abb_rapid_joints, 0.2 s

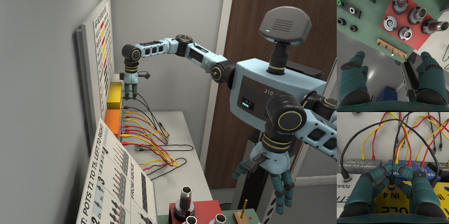R joints -1 102 2 96 101 -88 -58, 413 -502 1089, 4 -2 -100, 44 90 0, 0, tips 19 -7 130, 19 5 129, -19 9 130, -19 -14 131. L joints 91 53 -65 96 -86 116 -46, 469 271 1176, 0 0 -100, 0 -100 0, 112, tips 19 66 131, 19 -66 131, -19 -66 131, -19 66 131. Torso joints 759. Base. Camera 952 484 1646, -54 -68 -49, -80 60 5
T_ROB_R: MoveAbsJ [-1.5,102.0,2.4,95.7,100.8,-87.8,-57.6], vmax, fine, tool0;
T_ROB_R: g_MoveTo 0.0;
T_ROB_R: Set_thumb [19.1,-7.3,130.0];
T_ROB_R: Set_index [18.6,5.3,129.3];
T_ROB_R: Set_middle [-18.6,8.8,130.4];
T_ROB_R: Set_ring [-18.6,-14.4,130.6];
T_ROB_L: MoveAbsJ [91.4,53.3,-65.2,96.4,-86.0,115.6,-45.8], vmax, fine, tool0;
T_ROB_L: g_MoveTo 111.7;
T_ROB_L: Set_thumb [18.6,66.1,131.0];
T_ROB_L: Set_index [18.6,-66.1,131.0];
T_ROB_L: Set_middle [-18.6,-66.1,131.0];
T_ROB_L: Set_ring [-18.6,66.1,131.0];
Set_torso [758.7];
Set_base [0.0,0.0,0.0];

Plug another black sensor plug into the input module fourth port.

T_ROB_R: MoveAbsJ [-7.6,104.1,6.4,93.2,102.6,-85.4,-59.0], vmax, fine, tool0;
T_ROB_R: Set_thumb [19.0,7.1,123.0];
T_ROB_R: Set_index [18.6,-14.4,117.4];
T_ROB_R: Set_middle [-18.6,-14.8,117.5];
T_ROB_R: Set_ring [-18.6,10.0,118.7];
T_ROB_L: MoveAbsJ [91.4,52.8,-65.4,95.7,-86.2,115.5,-46.0], vmax, fine, tool0;
Set_base [0.1,0.0,0.0];
